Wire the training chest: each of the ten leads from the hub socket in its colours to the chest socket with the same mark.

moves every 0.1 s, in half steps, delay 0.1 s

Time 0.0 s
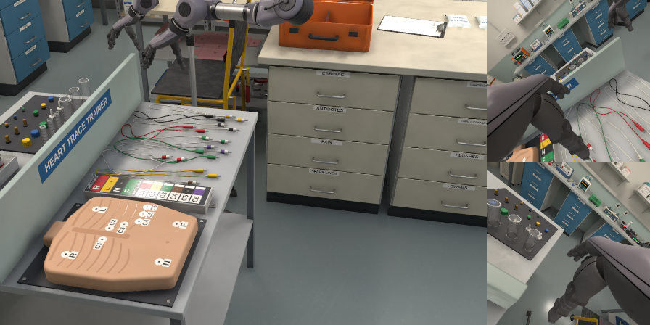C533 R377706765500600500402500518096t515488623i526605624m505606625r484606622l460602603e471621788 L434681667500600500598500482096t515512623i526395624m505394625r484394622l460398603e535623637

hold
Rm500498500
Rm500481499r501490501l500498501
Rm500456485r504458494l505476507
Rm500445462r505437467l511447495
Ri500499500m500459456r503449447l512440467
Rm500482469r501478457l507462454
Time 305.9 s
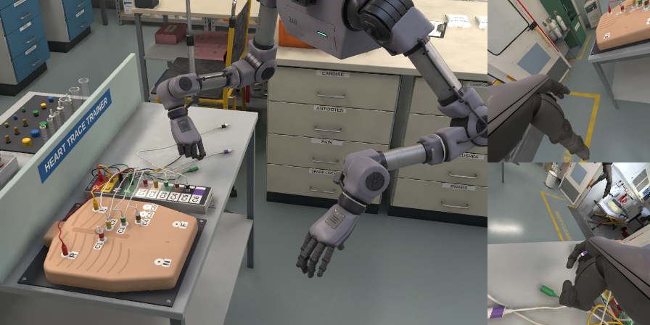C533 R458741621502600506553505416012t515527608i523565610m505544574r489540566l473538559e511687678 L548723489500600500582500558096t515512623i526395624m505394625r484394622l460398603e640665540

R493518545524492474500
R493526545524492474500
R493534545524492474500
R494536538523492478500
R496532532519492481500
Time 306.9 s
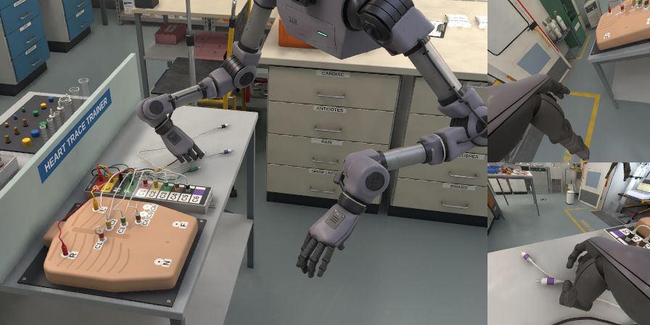C533 R457751639531587538564510424012t515527608i523565610m505544574r489540566l473538559e494686666 L548723489500600500582500558096t515512623i526395624m505394625r484394622l460398603e640665540

hold
R502502506500498500500
R507508514
R516514523500498500500
R520518529500496500500
R518522525
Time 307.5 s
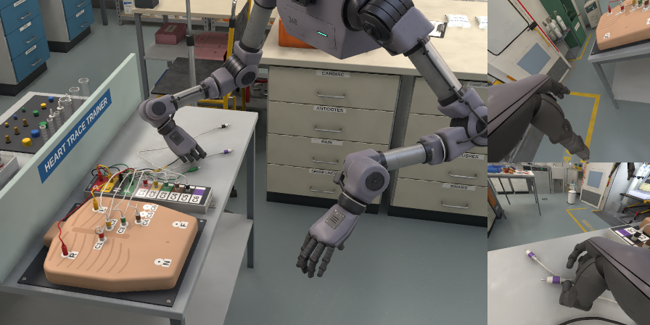C533 R459753642530587538565510425012t515527608i523565610m505544574r489540566l473538559e496686668 L548723489500600500582500558096t515512623i526395624m505394625r484394622l460398603e640665540

R511524515
R505520508
R500516502
hold
R500502498
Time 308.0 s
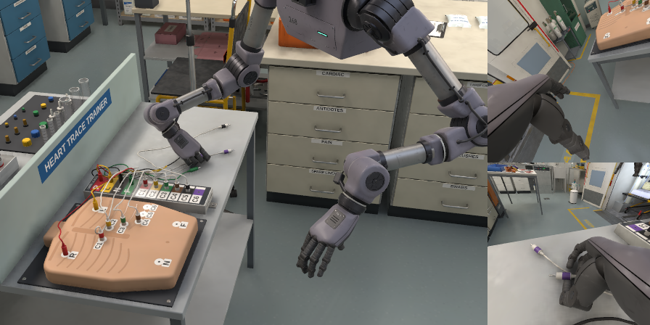C533 R461758645530587538566510426012t515527608i523565610m505544574r489540566l473538559e497686669 L548723489500600500582500558096t515512623i526395624m505394625r484394622l460398603e640665540

hold
Rt500504500i499496500
Rt500505500i499495500
Ri499495500
Ri499495500
Rt500502500i499495500
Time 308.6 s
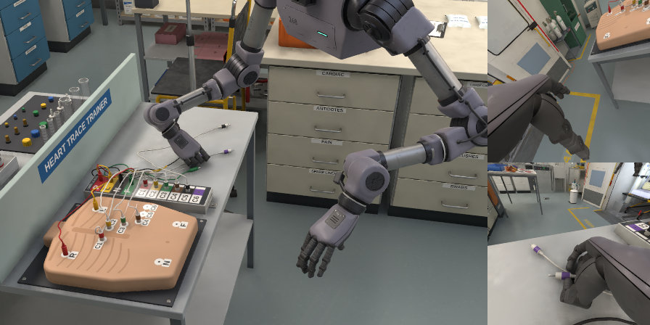C533 R461758645530587538566510426005t515532608i522561610m505544574r489540566l473538559e497686669 L548723489500600500582500558096t515512623i526395624m505394625r484394622l460398603e640665540

Ri499495500
Rt500503500i499495499
Rt501501499i500497498
Rt501505498i500494497m500500498r500501498l500500498
Rt501508496i499492495m500500497r500500497
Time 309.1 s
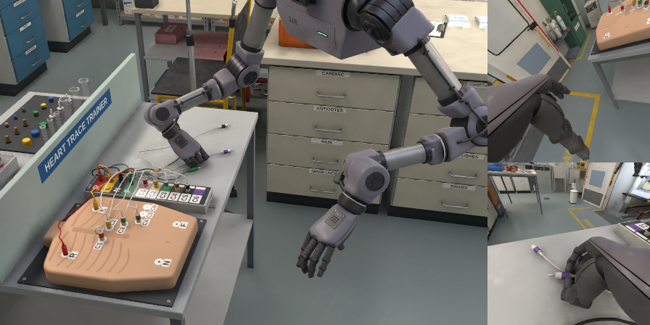C533 R461758645530587538566510426002t515533609i522555610m505544574r489540566l473538559e497686669 L548723489500600500582500558096t515512623i526395624m505394625r484394622l460398603e640665540

Rt501509496i499491495m500500497r500500497l500500497
Rm500500497r500500497
Rt502506498i500494497m500500497r500500497l500500498
Rt502504499i500496498m500500497r500500497l500500498
Rm500500497r500500497l500500498
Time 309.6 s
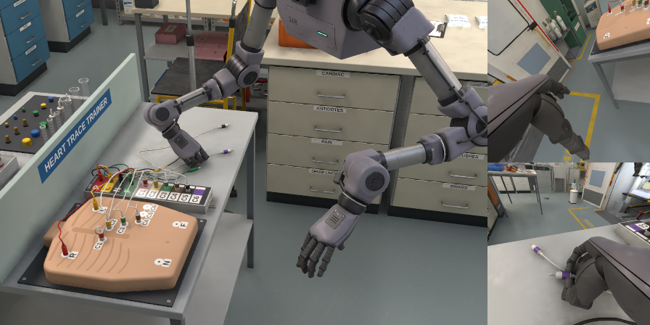C533 R461758645530587538566510426001t515533608i522554610m505544570r489540562l473538556e497686669 L548723489500600500582500558096t515512623i526395624m505394625r484394622l460398603e640665540

R500496500t501506498i499494497m500500497l500500498
R500486500t501507497m500500497r500501498l500501498
R502470498498500502500m500500497r500501498l500501498
R503454492494500504500l500501498
R505452482489504511500m500501498r500501498
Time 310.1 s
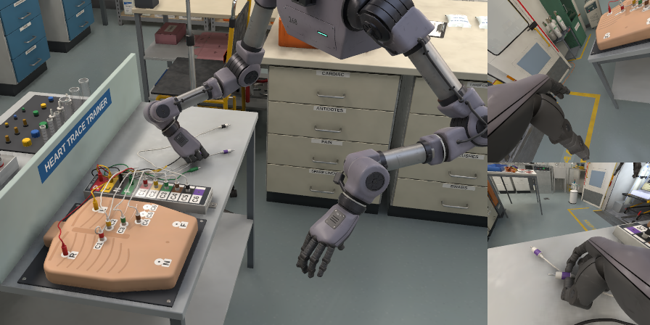C533 R461755645529588538566510426001t515533608i522555610m505544565r488541558l473539553e498686671 L548723489500600500582500558096t515512623i526395624m505394625r484394622l460398603e640665540

R508458467481506517500t502508496i500492495l500501499
R513466459475508520500t502510496i499491495r500502499
R515468457471508522500t502511495i499490494l500501499
R515470457471508522500t502512495i499489493
R515470457471508522500t503514494i499487492
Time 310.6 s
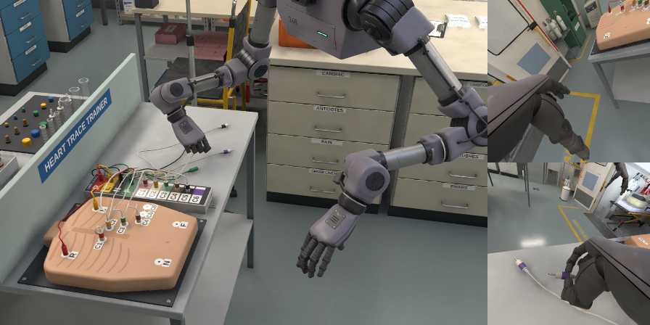C533 R463745636516597520561507421001t515534608i522554610m505545563r488543556l472540551e506685682 L548723489500600500582500558096t515512623i526395624m505394625r484394622l460398603e640665540

R515470455471508522500t503512495i499489493
R513472453473508522500t503513494i499487492
R511474447472508524500t503514493i499487491
R506478443472508524500t503512494i499488492
R502482440471508522500t502508496i499492495m500500499
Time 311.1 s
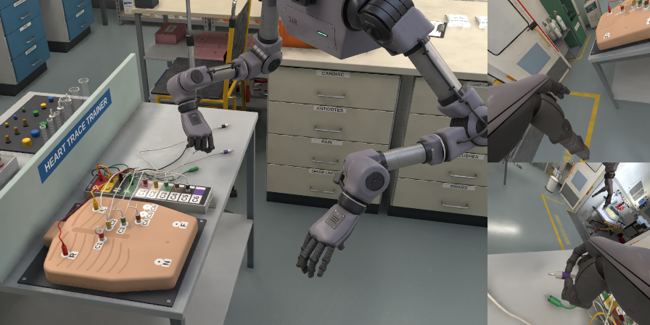C533 R465737622496600495555499416001t514534608i522554610m505545563r488543556l472540551e517683688 L548723489500600500582500558096t515512623i526395624m505394625r484394622l460398603e640665540

R500484434471508522500t502506497i499493496
R498488432472508524500
R495492428472508524500
R493494428472508524500
R493494426473508524500
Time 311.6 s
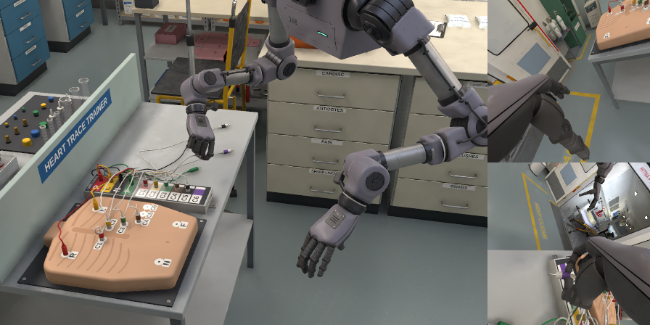C533 R464733604474592472550488414001t514534608i521554610m505545562r488543556l472540551e530686680 L548724489500600500582500558096t515512623i526395624m505394625r484394622l460398603e640665540

R493494428473508524500
R493494428473508524500
R494508440477506520500
R497528458483504513500
R499538478490502507500t502508496i499492495m500500501
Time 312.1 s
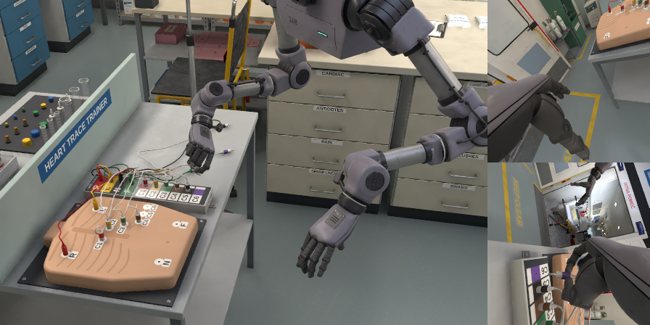C533 R462732585454576455547478415001t514534608i521554610m505545562r488543556l472540551e539687665 L548723489500600500582500558096t515512623i526395624m505394625r484394622l460398603e640665540

R499534492t502508497i499493496
R500522500t502507497
R500510502
hold
hold
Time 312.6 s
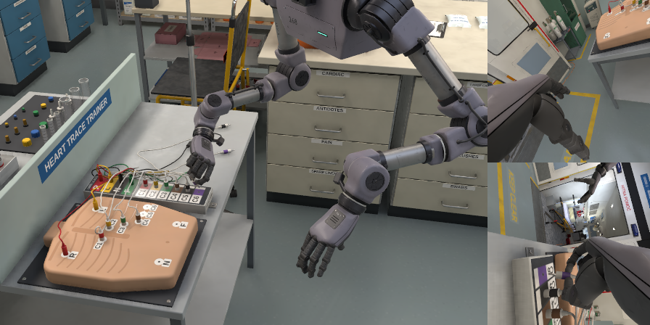C533 R461739582452573452547476415001t514534608i521554610m505545563r488543556l472540551e538688664 L548723489500600500582500558096t515512623i526395624m505394625r484394622l460398603e640665540

hold
R500506498500500506500
R502512496501500510500
R502514494
R499512492
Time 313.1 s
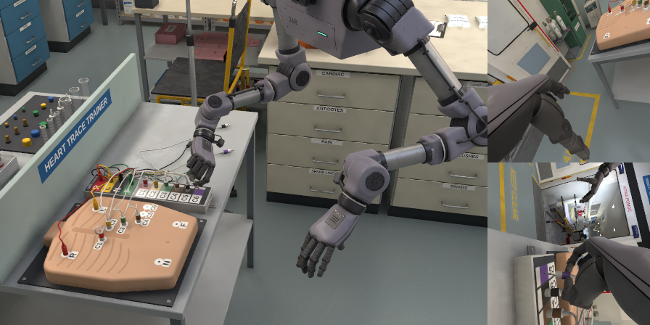C533 R461740582449571452548478415001t514534608i521554610m505545563r488543556l472540551e539688663 L548723489500600500582500558096t515512623i526395624m505394625r484394622l460398603e640665540

R495508492
R498508494
R504504500
R509502507
R511500511502500498500
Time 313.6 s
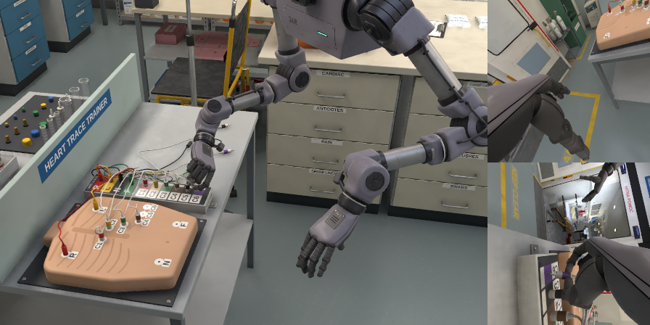C533 R461742580449571452548478415001t514534608i521554610m505545563r488543556l472540551e539688662 L548723489500600500582500558096t515512623i526395624m505394625r484394622l460398603e640665540

R511500511
R513502511502500498500t503508497
R513502511502500498500t503509496i499491494
R509502507502500498500t503511495i499490493
Rt503512495i499489493
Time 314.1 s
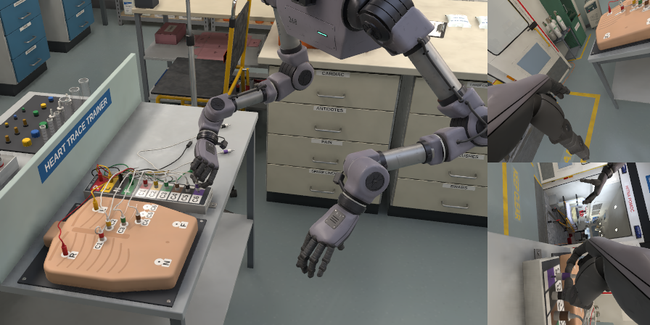C533 R464742583449572453548479415001t514533609i522554610m505545563r488543556l472540551e541687664 L548724489500600500582500558096t515512623i526395624m505394625r484394622l460398603e640665540

Rt503511495i499490493
hold
Rt504513494i499488492
Rt505517491i499485489
R500506502t506525485i499478482l500500501
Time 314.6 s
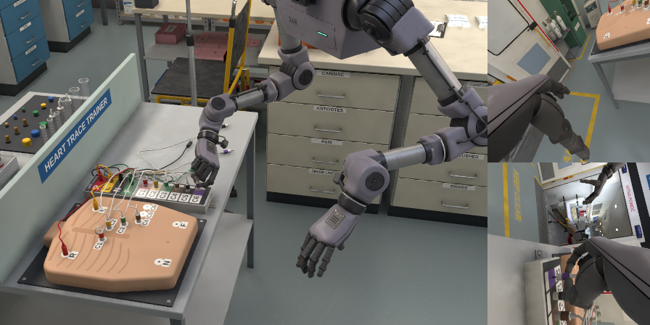C533 R464742584450573453548479415001t514533609i522554610m505545563r488543556l472540551e541687664 L548723489500600500582500558096t515512623i526395624m505394625r484394622l460398603e640665540

R500510502498500498500t506528483i498476479
R502516504496500494500t506528482i498475479
R500522506491500493500t507528482
R499524508489500491500i498475478l500500499
R499524508489500491500t508527483i498473477
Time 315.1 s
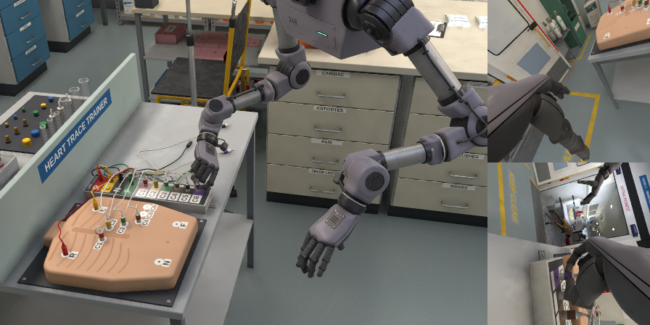C533 R464745584453573450547473416000t512535608i522555611m505545563r488543556l472540551e539687666 L548723489500600500582500558096t515512623i526395624m505394625r484394622l460398603e640665540

R498520506493500492500
R498518504
R502514504498500498500i498471474
hold
R504508506
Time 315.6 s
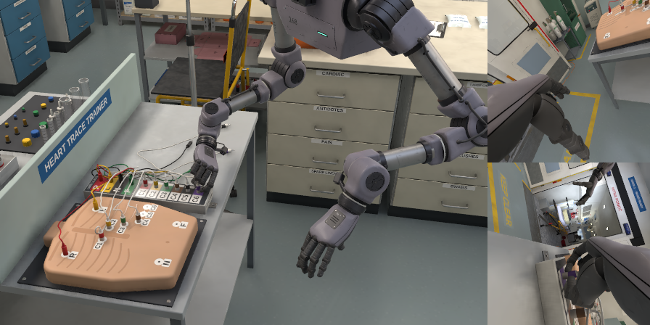C533 R464748585456572446546467418000t511538607i522557613m505545563r488543556l472540551e535688670 L548723489500600500582500558096t515512623i526395624m505394625r484394622l460398603e640665540

R505508508
R503508508
R501508508
hold
hold
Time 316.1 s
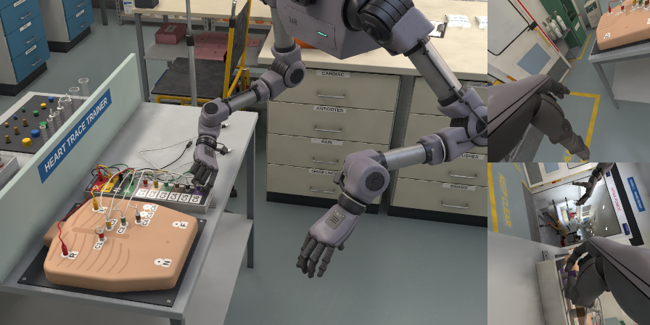C533 R464748585456572446546466418000t511538607i522558613m505545563r488543556l472540551e535687670 L548723489500600500582500558096t515512623i526395624m505394625r484394622l460398603e640665540

hold
R500504502t508523486i498471475m500500499
R500500500t507519490i498475480r500500499
R500498500t506514493i498478485m500501499l500501499
R498498500t506512495i499481487
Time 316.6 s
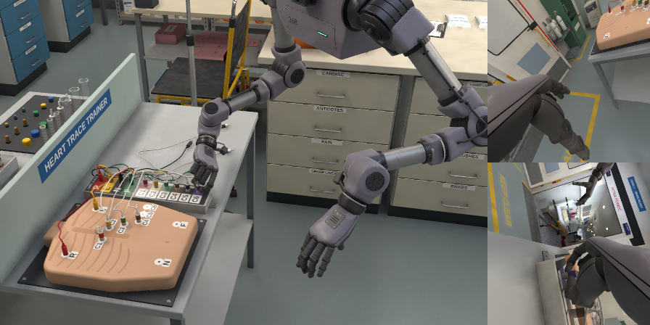C533 R464747585456572447546467417000t511538607i522557613m505545562r488543556l472540551e535688670 L548724489500600500582500558096t515512623i526395624m505394625r484394622l460398603e640665540

R498498500t505508496i499487490m500500502r500499502l500499502
Rt504499500i500499495m500498507r500497506l500499505
Rt504493501i501506497m500499508r500499507l501498507
Rt503491501i501507498m500499509r500498509
Ri501507499m500498505r500499508l500499504
